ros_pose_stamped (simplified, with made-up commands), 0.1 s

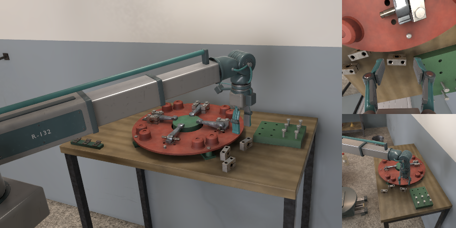R 723 -469 894, 0 0 -100, 96 -28 0, 57. Camera -373 -805 1468, 80 44 -41, 45 -89 -9
pose: {position: {x: 0.7232, y: -0.4691, z: 0.8943}, orientation: {x: -0.799, y: -0.601, z: 0.000, w: 0.000}}
gripper: {position: 0.0567}

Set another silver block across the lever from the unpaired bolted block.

pose: {position: {x: 0.7125, y: -0.4830, z: 0.8744}, orientation: {x: -0.815, y: -0.580, z: 0.000, w: 0.000}}
